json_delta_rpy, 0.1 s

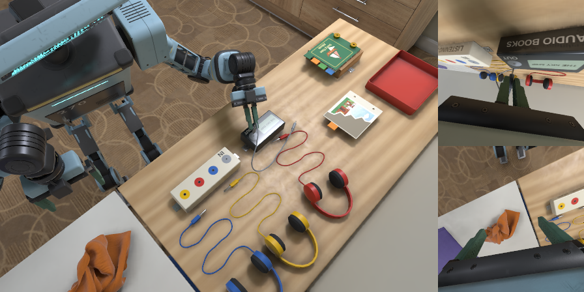R 472 -113 261, 0 0 -100, 0 100 0, 110. L 463 426 89, 77 -28 -57, 34 94 0, 9. Base. Camera 874 49 902, -43 25 -86, 54 84 -3

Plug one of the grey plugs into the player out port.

{"left": {"position": {"x": 0.5, "y": 0.4, "z": -3.0}, "rotation": {"roll": 0.2, "pitch": 0.1, "yaw": 0.0}, "grip": 0.00}}
